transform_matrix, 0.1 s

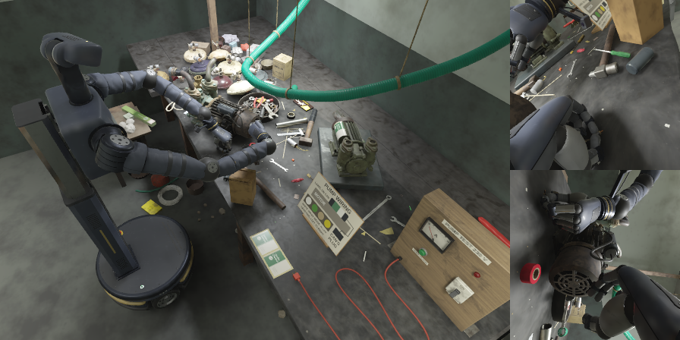R 738 -103 893, 74 49 -46, -43 87 24, 26, tips 15 26 125, 24 67 125, 6 67 126, -10 41 66, -21 39 59. L 567 -16 760, -6 -13 -99, -56 83 -7, 0, tips 17 -37 106, 19 -53 109, 6 -43 69, -10 -41 62, -21 -40 56. Base. Camera 34 -1117 1932, 37 57 -73, 83 -55 0
right matrix: -0.517 -0.431 0.740 0.738 -0.015 0.869 0.495 -0.103 -0.856 0.245 -0.456 0.893; gripper: 0.026; thumb: 0.015 0.026 0.125; index: 0.024 0.067 0.125; middle: 0.006 0.067 0.126; ring: -0.010 0.041 0.066; little: -0.021 0.039 0.059
left matrix: -0.829 -0.555 -0.064 0.567 -0.545 0.829 -0.125 -0.016 0.122 -0.069 -0.990 0.760; gripper: 0.000; thumb: 0.017 -0.037 0.106; index: 0.019 -0.053 0.109; middle: 0.006 -0.043 0.069; ring: -0.010 -0.041 0.062; little: -0.021 -0.040 0.056
base: 0.000 0.000 0.000

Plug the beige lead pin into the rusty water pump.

right thumb: 0.015 0.027 0.125
left matrix: -0.829 -0.555 -0.064 0.567 -0.545 0.829 -0.125 -0.016 0.123 -0.069 -0.990 0.757; thumb: 0.018 -0.039 0.106; index: 0.019 -0.050 0.107; ring: -0.011 -0.041 0.062
